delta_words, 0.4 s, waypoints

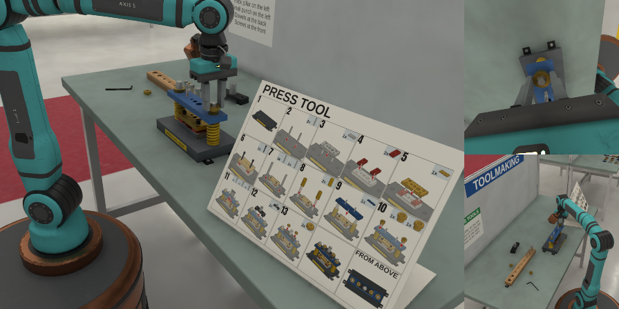R -36 406 1013, 0 100 0, -83 1 -56, 32. Base. Camera 1418, 1 48 88, 100 -3 0

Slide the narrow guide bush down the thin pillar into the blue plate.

R down 2 tipaway 0 close 9 B500500500
